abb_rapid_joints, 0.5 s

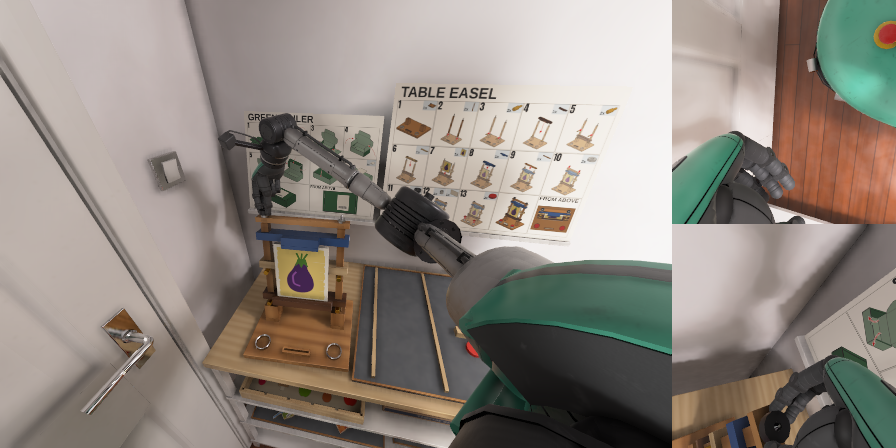R joints 77 31 -50 65 59 -88 26, 629 -215 1160, -20 13 -97, 98 -1 -20, 22, tips 14 27 125, 24 64 126, 6 63 125, -10 41 58, -21 40 53. L joints -12 9 5 33 -2 -25 -4, 4 360 482, -68 16 -72, -73 -9 67, 25, tips 15 -27 124, 21 -67 126, 4 -66 125, -12 -68 122, -27 -70 109. Torso joints 370. Base. Head -36 31. Camera 83 -53 1450, 68 -50 -53, -59 -81 1
T_ROB_R: MoveAbsJ [77.5,31.3,-49.6,65.1,58.5,-87.9,26.4], vmax, fine, tool0;
T_ROB_R: g_MoveTo 21.5;
T_ROB_R: Set_thumb [13.6,27.2,124.8];
T_ROB_R: Set_index [24.4,64.0,126.4];
T_ROB_R: Set_middle [6.2,63.4,125.1];
T_ROB_R: Set_ring [-9.6,41.0,57.9];
T_ROB_R: Set_little [-21.5,40.4,53.0];
T_ROB_L: MoveAbsJ [-12.2,9.4,5.4,33.0,-1.6,-25.3,-4.1], vmax, fine, tool0;
T_ROB_L: g_MoveTo 25.0;
T_ROB_L: Set_thumb [15.2,-26.7,124.3];
T_ROB_L: Set_index [20.9,-66.8,125.7];
T_ROB_L: Set_middle [4.2,-66.5,124.9];
T_ROB_L: Set_ring [-12.4,-67.6,121.7];
T_ROB_L: Set_little [-27.4,-69.6,109.0];
Set_torso [370.4];
Set_base [0.0,0.0,0.0];
Set_head [-35.9,31.0];

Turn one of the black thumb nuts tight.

T_ROB_R: MoveAbsJ [85.8,17.1,-57.8,48.5,40.8,-107.4,75.7], vmax, fine, tool0;
T_ROB_R: g_MoveTo 6.5;
T_ROB_R: Set_thumb [17.7,50.2,117.8];
T_ROB_R: Set_index [22.1,51.6,122.6];
T_ROB_R: Set_middle [5.7,55.4,121.8];
T_ROB_R: Set_ring [-10.2,41.9,56.7];
T_ROB_R: Set_little [-21.4,41.3,51.3];
T_ROB_L: MoveAbsJ [-11.5,9.4,5.4,31.7,-1.7,-24.8,-4.1], vmax, fine, tool0;
T_ROB_L: g_MoveTo 25.2;
T_ROB_L: Set_thumb [15.4,-26.4,124.3];
T_ROB_L: Set_index [20.9,-66.7,124.9];
T_ROB_L: Set_middle [4.1,-65.8,124.9];
T_ROB_L: Set_little [-27.3,-70.2,109.2];
Set_torso [371.6];
Set_head [-35.8,31.1];
